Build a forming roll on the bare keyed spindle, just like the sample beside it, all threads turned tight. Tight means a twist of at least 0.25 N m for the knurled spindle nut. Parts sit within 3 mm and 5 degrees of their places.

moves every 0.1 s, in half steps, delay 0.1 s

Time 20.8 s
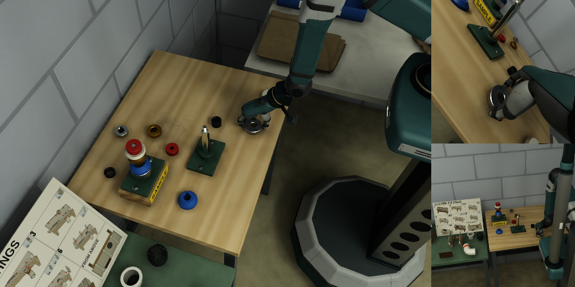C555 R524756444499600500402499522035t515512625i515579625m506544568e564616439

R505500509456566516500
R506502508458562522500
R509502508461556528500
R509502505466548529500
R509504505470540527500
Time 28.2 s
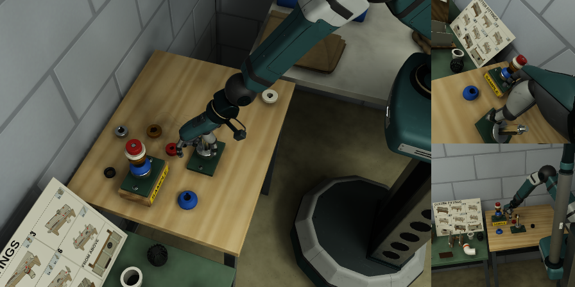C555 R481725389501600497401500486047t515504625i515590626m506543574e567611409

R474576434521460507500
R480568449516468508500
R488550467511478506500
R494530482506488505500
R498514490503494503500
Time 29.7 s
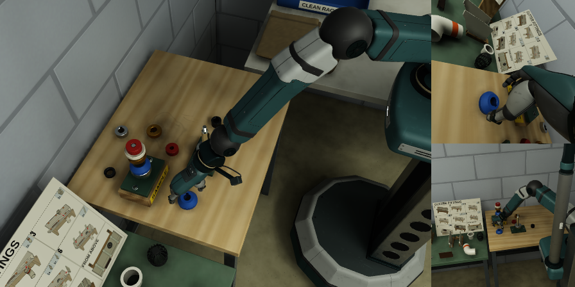C555 R474749376494599513411500455047t515504625i515590626m506543574e558631401

R498544506
R499532504
R499518502
R499508502
hold
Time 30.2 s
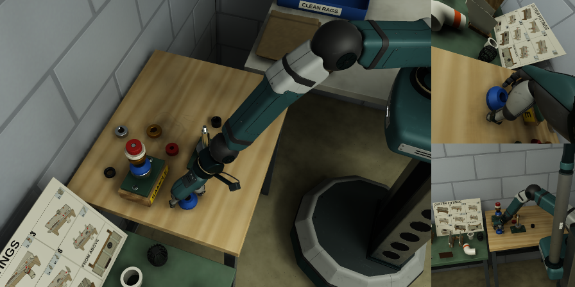C555 R474757377493599514411500455047t515504625i515590626m506543574e556637401

R502502501
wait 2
Rt500504500i500496500
hold
Ri500496500
Rt500504500i500495500
hold
Rt500504500i500495500
Ri500495500
Rt500503500i500495500
Rt500504500i500495500
Ri500495500
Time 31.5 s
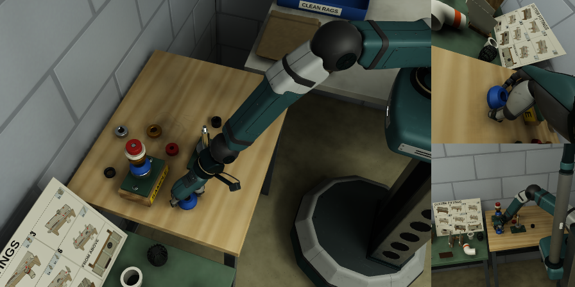C555 R474757377493599514411500455037t515511625i515581625m506543574e556637401

Rt500499500i500499500
Rt501503500i501496500m500500499
Rt501504500i501495500m500500497
Rt501505500i501494500
R499502502497504497500t500505500m500500497
R499502502493512496500m500500497
R499502504484524494500t500506500m500500497
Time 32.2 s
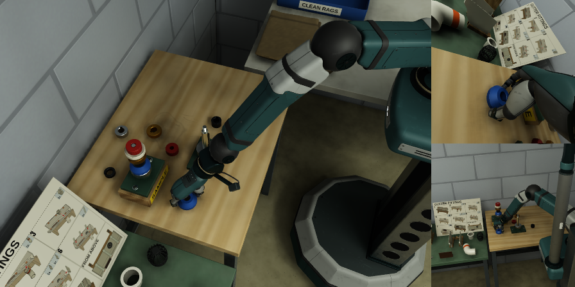C555 R474757377495599511409500459036t515511625i515580626m506544570e556637401

R498502509474540491500m500500497
R498502509462554489500
R500502510454564493500
R501504511450566498500
R504504511449562505500t502505500m500501499
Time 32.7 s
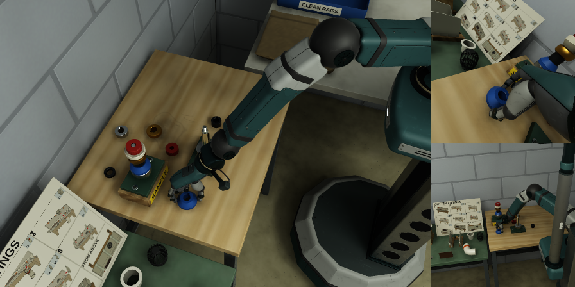C555 R474756378498597477400500507035t513512625i515580626m506544567e556636404

R505506509453552510500
R505508509459542513500
R504508508467532512500
R502506504477520509500
R500504503488510505500
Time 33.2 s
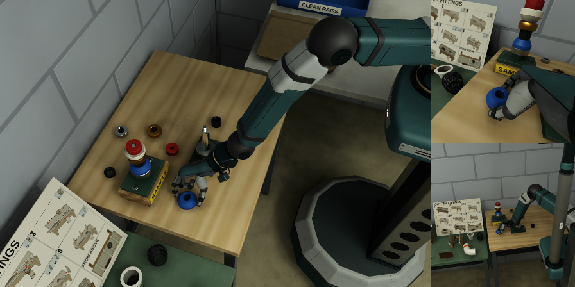C555 R474757378478583449409500541036t516511625i515580626m506545566e555638405

hold
R499502504499502502500
hold
hold
Rt500503500i500498500
Rt499500500i500501500
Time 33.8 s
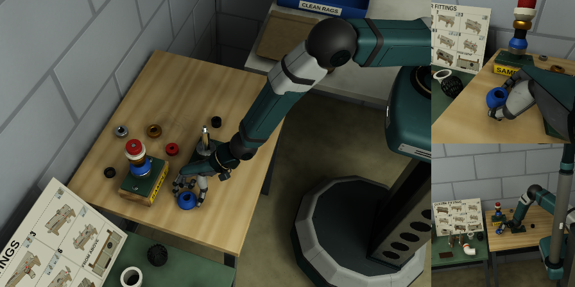C555 R474757379476582448409500542036t516511625i515580626m506545566e555638405

R500500500504496498500t500498500i500502500
R498500499511492496500t500496500i500504500
R495500496520482491500t500495500i500505500
R495500493530472489500t499496500
R495498493539462491500t499497500i500504500
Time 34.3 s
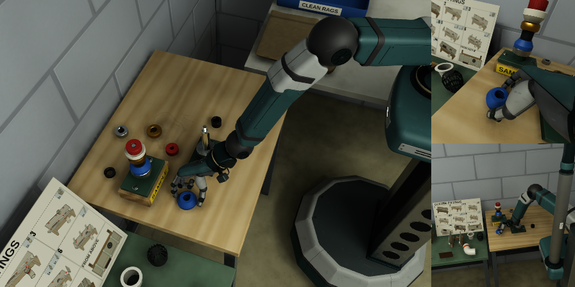C555 R474757378486590458405500530043t517507625i516585626m506545566e556637405

R495498491543452492500i500503500
R496498489546444494500t497498500i500501500
R498500490547440500500
R499500492543442504500t497500500i500499500
R501500493536450506500t497501500
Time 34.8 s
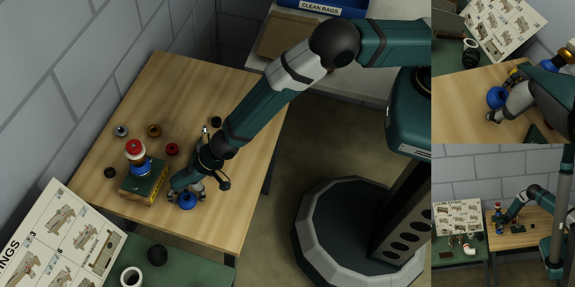C555 R474757378501600497402500480047t516504625i515587626m506545566e556637403

R502500494525464508500i500501500m500499508
R502502494516476506500t500501500i500497500m500499507
Rt501503500i500495500m500500503
Rm500500497
R500502500500500500500t501503500
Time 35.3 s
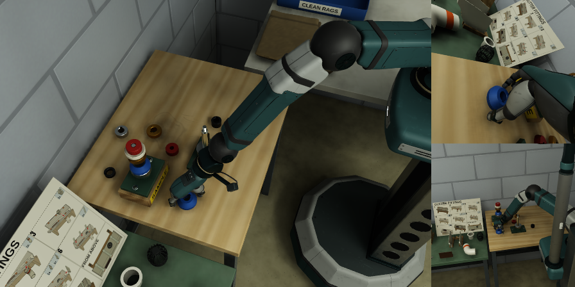C555 R474757377496599510408500461043t515506625i515585625m506544571e556637402

Rt501504500m500500497
Rt500503500i500496500m500500497
Rt500504500i500495500
R500502500498502499500t500504500i501495500
R502502501494508498500t500504500i501495500
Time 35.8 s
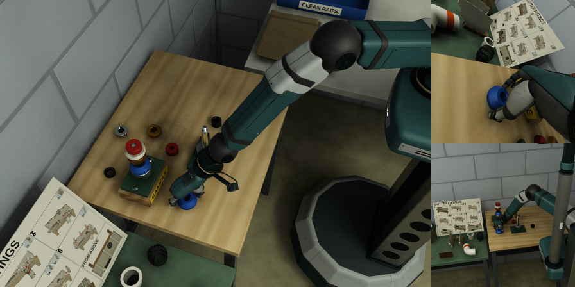C555 R474757377496599510408500461038t515510625i515581626m506544567e556637402

R500502503488518495500t500504500i501495500
R499502504479532493500t500504500i500494500
R499502507469544493500t501504499
R500502510460556495500t501505499
R500502513453562497500t501506499i500495499m500501499
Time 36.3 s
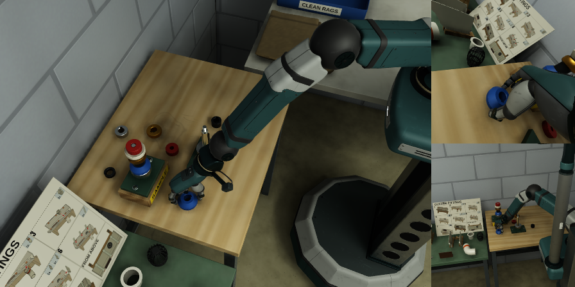C555 R474757377500599487400499492035t514511624i515579626m506544567e556637403

R501504511452560502500
R505504509454554506500t501505500i501494499
R506506508458544510500
R505506507464534512500
R503504505474522510500
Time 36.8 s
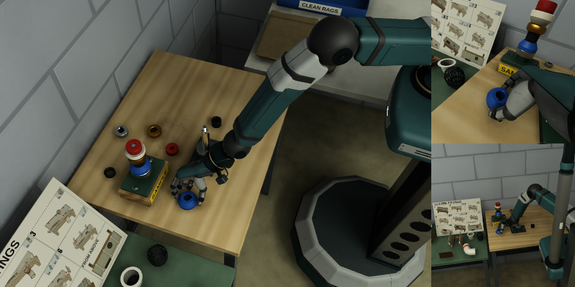C555 R474757378482586453407500536036t515511624i515579625m506545566e555637405

R502504504484514507500
hold
hold
Rt500508500i500493500
R499500502t500514499i500488499
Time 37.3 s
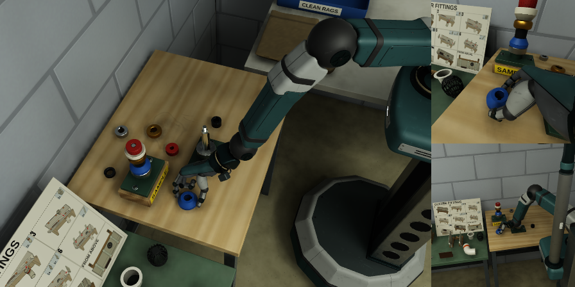C555 R474757378476582448409500542036t515511624i515578625m506545566e555638405

R501490506t500520498i501482497m500500499
R502478510499502502500t501520498m500500498
R504454517t501520497i502480496m500500498
R507432524500504500500m500500498
R512418533500506500500
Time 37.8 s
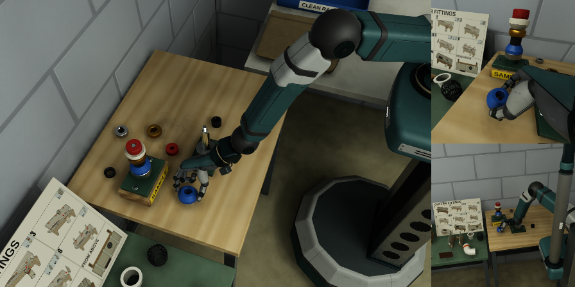C555 R475748382475582448410500544034t515512624i514578625m506545564e557630407

R515410541500506500500
R519410549500508500500
R519412555500510500500
R521416559501510498500
R523420563501510498500
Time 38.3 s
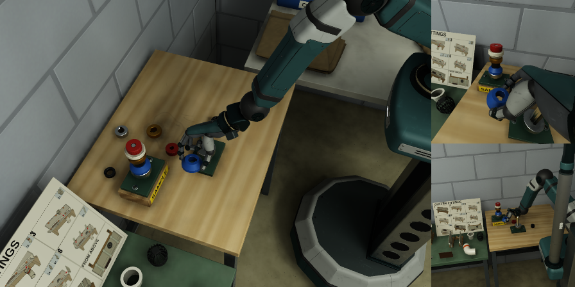C555 R480724395471582451414500551034t515512624i514578625m506545563e568608415

R525436570500512500500
R527452574500514500500
R524476569498512499500
R520496558501510498500
R514510540500508500500
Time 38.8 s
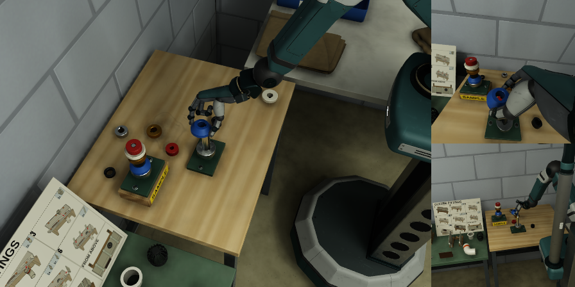C555 R486714413466582454420500560034t515512624i514578625m506545563e576598423

R508514522500504500500
R503510513
R501506506
hold
R500500500500500500500
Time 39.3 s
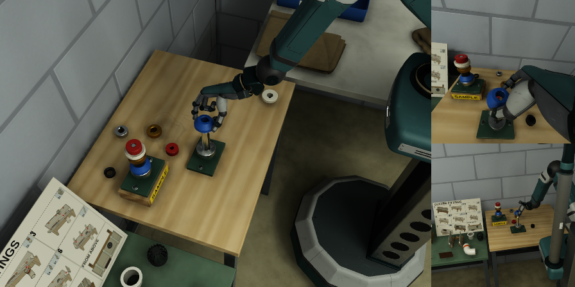C555 R487716416465582455421500562034t515512624i514578625m506545563e575599424

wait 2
R500504500
R500512500
R499520502
R499526502
R500530500
